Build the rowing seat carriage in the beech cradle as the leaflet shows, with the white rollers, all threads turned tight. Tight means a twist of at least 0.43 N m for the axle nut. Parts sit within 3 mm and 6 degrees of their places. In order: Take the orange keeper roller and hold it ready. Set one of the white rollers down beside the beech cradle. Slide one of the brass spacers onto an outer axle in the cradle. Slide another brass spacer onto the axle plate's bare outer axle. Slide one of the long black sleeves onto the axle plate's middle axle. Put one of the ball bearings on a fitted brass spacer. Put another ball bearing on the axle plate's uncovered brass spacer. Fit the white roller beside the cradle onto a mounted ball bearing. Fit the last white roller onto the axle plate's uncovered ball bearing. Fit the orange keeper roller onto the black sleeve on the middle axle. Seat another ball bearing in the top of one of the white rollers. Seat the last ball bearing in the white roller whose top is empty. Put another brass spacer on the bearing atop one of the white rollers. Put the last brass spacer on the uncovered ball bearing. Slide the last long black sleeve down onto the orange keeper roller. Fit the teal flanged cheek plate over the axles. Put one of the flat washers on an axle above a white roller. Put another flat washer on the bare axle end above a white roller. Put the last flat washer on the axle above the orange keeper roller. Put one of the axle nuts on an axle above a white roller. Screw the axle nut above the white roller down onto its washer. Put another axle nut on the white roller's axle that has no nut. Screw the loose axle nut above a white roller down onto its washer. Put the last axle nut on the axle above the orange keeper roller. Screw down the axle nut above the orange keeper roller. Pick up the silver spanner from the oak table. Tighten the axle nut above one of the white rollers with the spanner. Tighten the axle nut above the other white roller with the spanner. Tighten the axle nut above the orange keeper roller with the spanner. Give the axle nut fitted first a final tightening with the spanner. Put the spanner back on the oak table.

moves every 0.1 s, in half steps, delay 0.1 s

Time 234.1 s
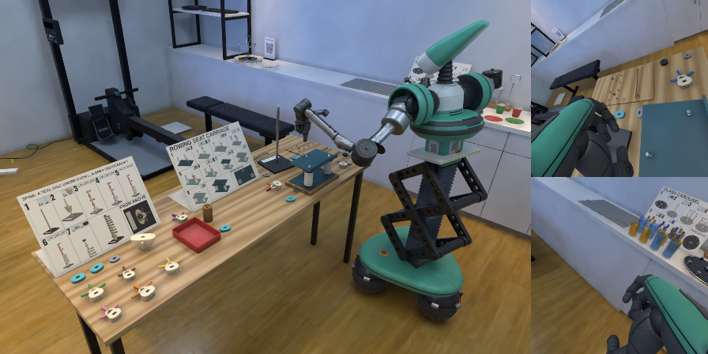C529 R722687821468594512536500593034t516513610i515580610m506544574r490540566l479539560e802624751 L553675676501600499489499401012t518473606i517434608m506457574r490460566l478461559e604660603

L587502575502496502500
L590530565504508500500
L562560566502516500500
L519582573502520500500
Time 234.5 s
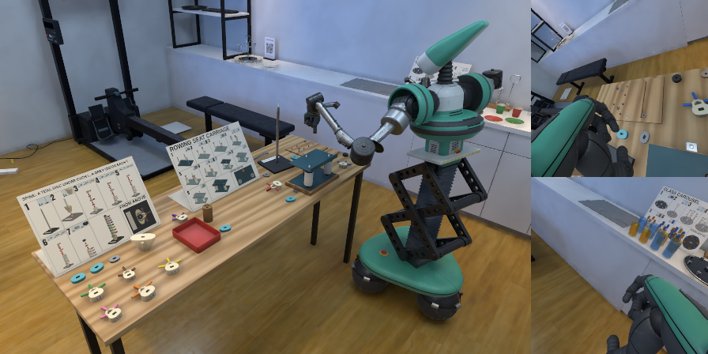C529 R722687821468594512536500593034t516513610i515580610m506544574r490540566l479539560e802624751 L567676690500600499492499400012t518473606i517434608m506457574r490460566l478461559e605662603

L485594581502524498500
L471600583502524498500
L465600581502522500500
L465598577504522502500e477530591
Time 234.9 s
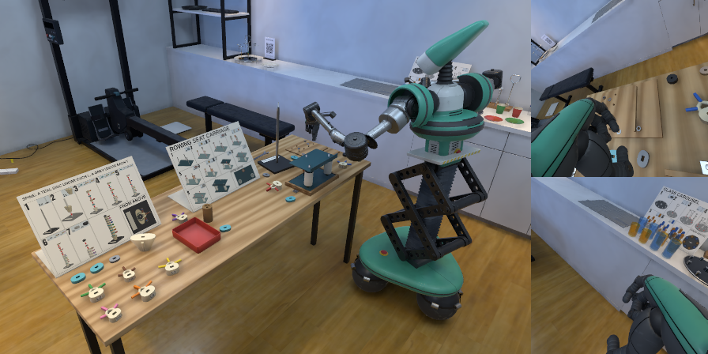C529 R722687821468594512536500593034t516513610i515580610m506544574r490540566l479539560e802624751 L566696707501600499474499403012t518473606i517434608m506457574r490460566l478461559e595657615

L467594577504522502500
L471594579504522502500
L478586565502518502500
L488572542500512502500
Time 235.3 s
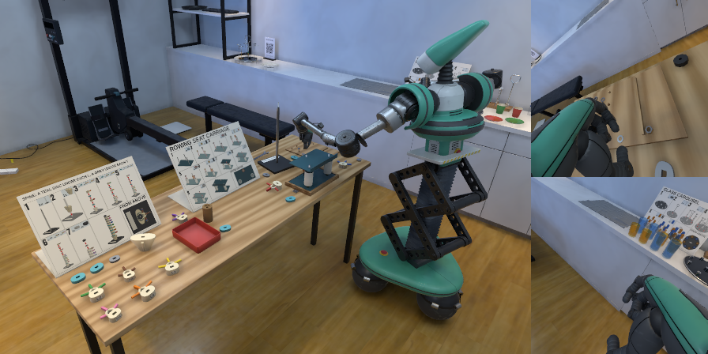C529 R722687821468594512536500593034t516513610i515580610m506544574r490540566l479539560e802624751 L559715723501600500460500408012t518473606i517434608m506457574r490460566l478461559e595667637

L495548520500506504500
L498522506
L500506500
hold
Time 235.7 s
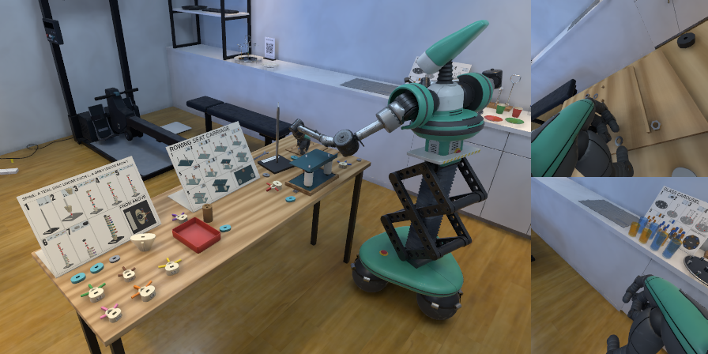C529 R722687821468594512536500593034t516513610i515580610m506544574r490540566l479539560e802624751 L558723727500600500457500410012t518473606i517434608m506457574r490460566l478461559e596669642

hold
hold
L498500500
L496504506
L494508512
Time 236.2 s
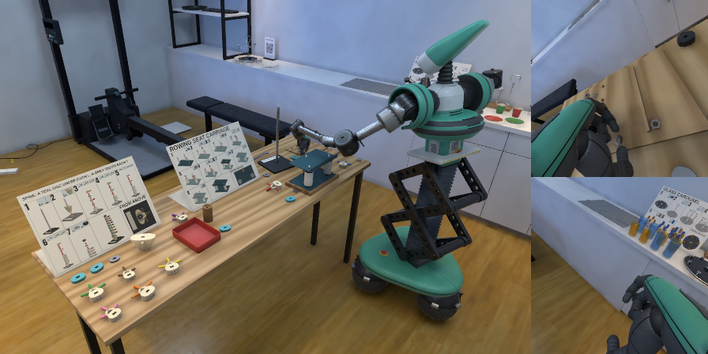C529 R722687821468594512536500593034t516513610i515580610m506544574r490540566l479539560e802624751 L558724727500600500457500410012t518473606i517434608m506457574r490460566l478461559e596669642

L493508516500500498500
L493508516
L494512510
L500514504
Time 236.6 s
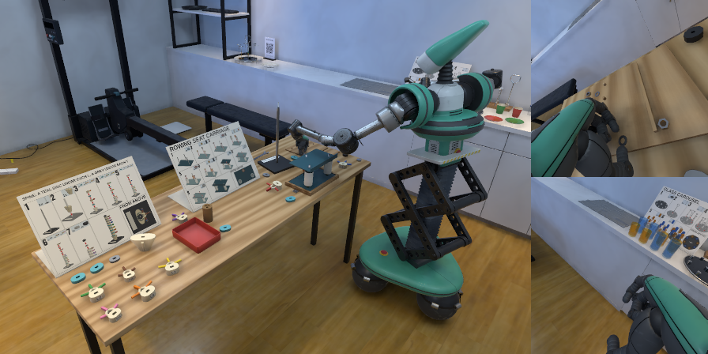C529 R722688821468594512536500593034t516513610i515580610m506544574r490540566l479539560e802624751 L556726730501600500457500410012t518473606i517434608m506457574r490460566l478461559e596669647

L500510500
L500506498
hold
Lt500497500i500502500
Lt500495500i501504500
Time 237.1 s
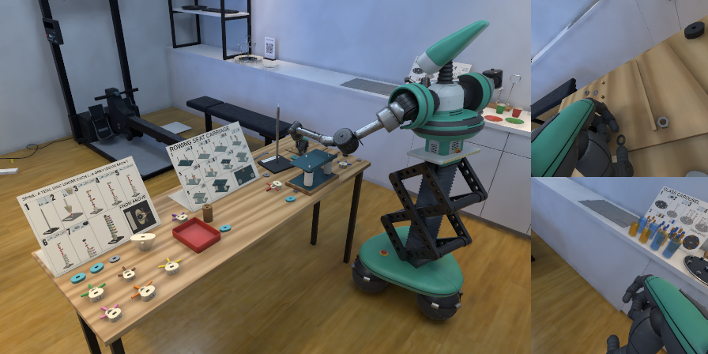C529 R722687821468594512536500593034t516513610i515580610m506544574r490540566l479539560e802624751 L556727731501600500457500410012t518473606i517434607m506457574r490460566l478461559e596670648

hold
Li500504501
Lt500498500i500504501
Li500504500
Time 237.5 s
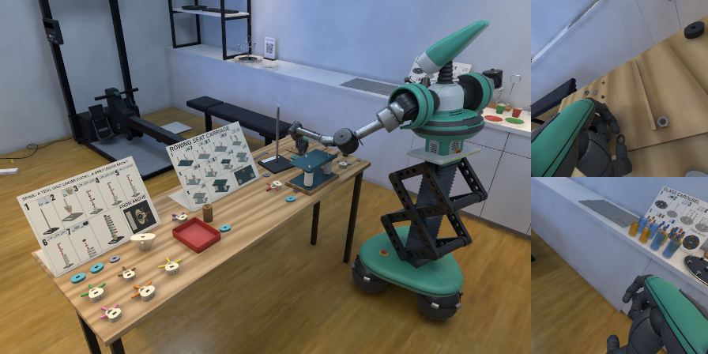C529 R722687821468594512535500593034t516513610i515580610m506544574r490540566l479539560e802624751 L556727730501600500457500410005t518468606i518439607m506457574r490460566l478461559e596670648

Lt500498500i501505500
Lt500497500i501505500
Lt500501500i500501500
Lt500498498i500502498m500500498r500500498l501500499
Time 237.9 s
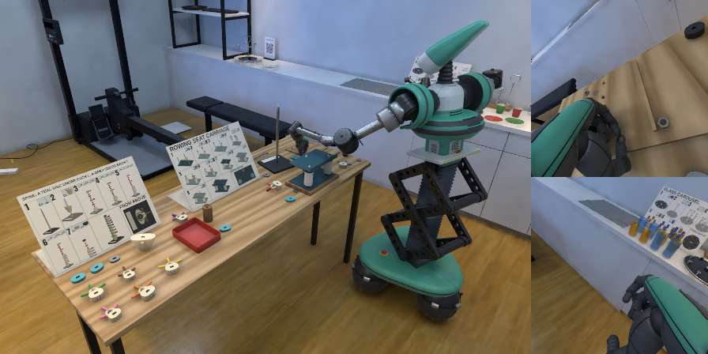C529 R722687821468594512536500593034t516513610i515580610m506544574r490540566l479539560e802624751 L556727731501600500457500410002t517467607i519442608m507457574r490460566l478461559e596670648

Lt500497498i500503498m500500497r500500497l501500497
Lt501496498m500500497
Lm500500497r500500497
Lm500500497r500500497l500500498
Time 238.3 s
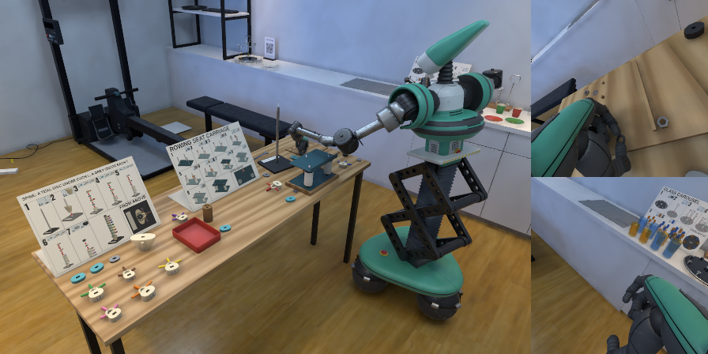C529 R722687821468594512535500593034t516513610i515580610m506544574r490540566l479539560e802624751 L556727730501600500457500410003t518467606i518441607m507457571r490460563l479461557e596670648

Lm500500497l500500498
L500500500t500495498i501505498m500500497r500500497l501499498
L500492500t500494497i501506498m500500497l501499498
L500478498500502500500m500500497r500499497l500499498
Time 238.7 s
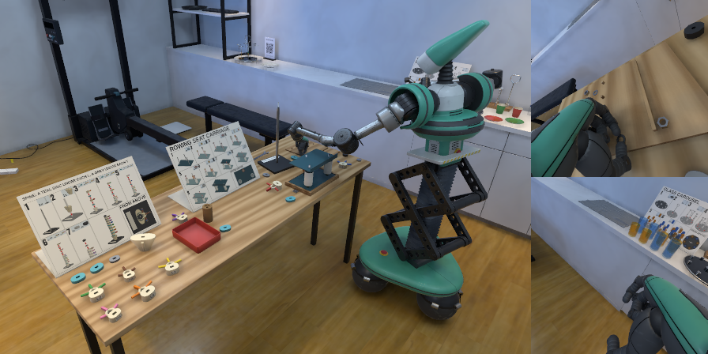C529 R722687821468594512535500593034t516513610i515580610m506544574r490540566l479539560e802624751 L556727730501600500457500410003t518467606i518441607m507457567r490460560l479460554e596670648

L502460494500504500500t500493497m500500497l500500498
L505448486500510500500i501507497m500499498r500499498l500499498
L515436463500526500500m500499498
L524424439500542500500
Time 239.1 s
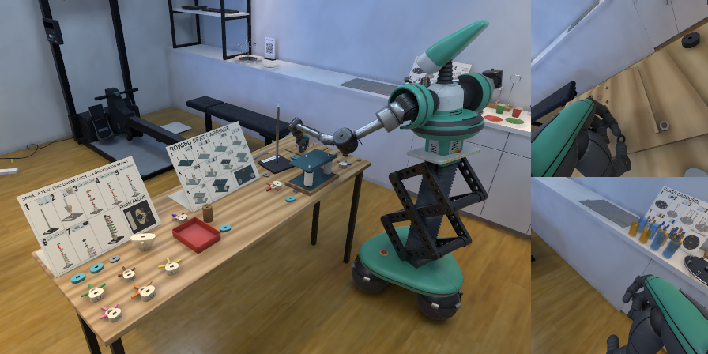C529 R722687821468594512535500593034t516513610i515580610m506544574r490540566l479539560e802624751 L557719728500600500452500412003t518467607i518442608m507456564r490459557l479459552e594667643

L531418419500546500500m500499499r499499499l500499499
L537418407500540498500
L535424403
L533430407500504498500
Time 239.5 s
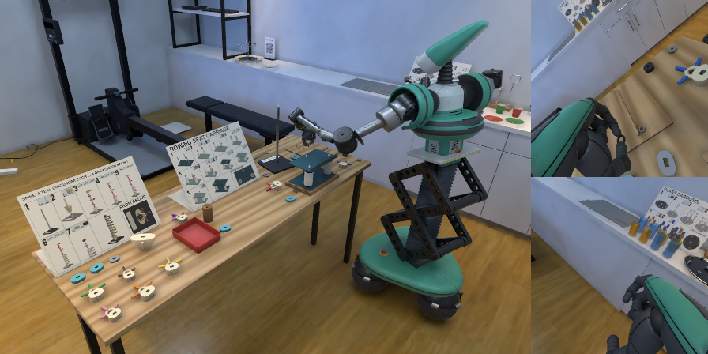C529 R722687821468594512535500594034t516513610i515580610m506544574r490540566l479539560e802624751 L564703712499600500429500429003t518467607i518442608m507455563r490458556l478458551e592660627

L529444413500494498500r500499499e516464401
L529460419498488496500e531492419
L525472423498484496500
L525480415498478498500
